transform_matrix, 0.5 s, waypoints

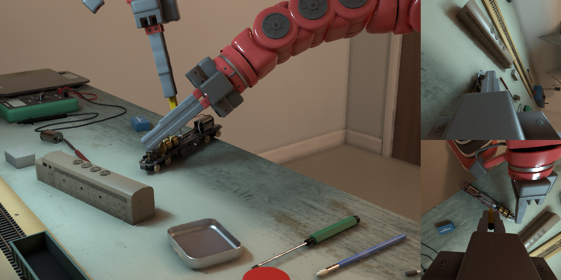R 584 -246 953, -9 21 -97, 61 79 12, 10. L 654 -185 899, 79 -23 -57, 44 -44 78, 0. Camera 991 447 1140, -54 -78 -32, -82 58 -3
right matrix: -0.789 0.608 -0.090 0.584 0.580 0.785 0.215 -0.246 0.201 0.118 -0.972 0.953; gripper: 0.010
left matrix: 0.430 0.437 0.790 0.654 0.868 -0.441 -0.228 -0.185 0.250 0.784 -0.569 0.899; gripper: 0.000

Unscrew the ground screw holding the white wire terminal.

right matrix: -0.790 0.607 -0.089 0.585 0.579 0.786 0.216 -0.247 0.201 0.119 -0.972 0.954; gripper: 0.001
left matrix: 0.432 0.440 0.787 0.654 0.867 -0.443 -0.228 -0.185 0.249 0.781 -0.573 0.897
